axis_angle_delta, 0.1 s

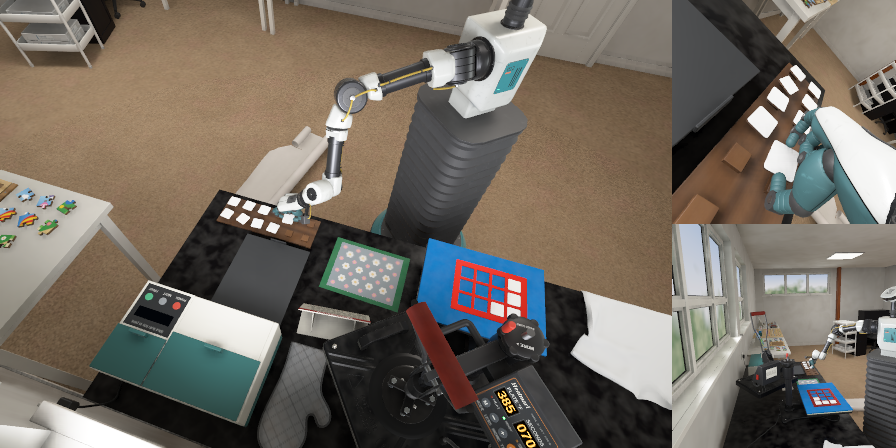R 10 -758 41, -8 -1 -100, -58 -81 6, 22, tips 17 21 107, 17 71 108, 6 44 65, -10 42 58, -22 41 52. Base. Camera 754 -943 1124, -50 26 -83, 40 91 4

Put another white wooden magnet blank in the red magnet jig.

position: 4.8 2.6 1.3; rotation: -0.05 0.50 0.86 6.9; gripper: 0.7; thumb: 0.0 0.3 -0.1; index: 0.1 -0.5 -0.1; middle: 0.0 0.0 0.0; ring: 0.0 0.0 0.1; little: 0.0 0.0 0.0
base: 0.0 0.0 0.0
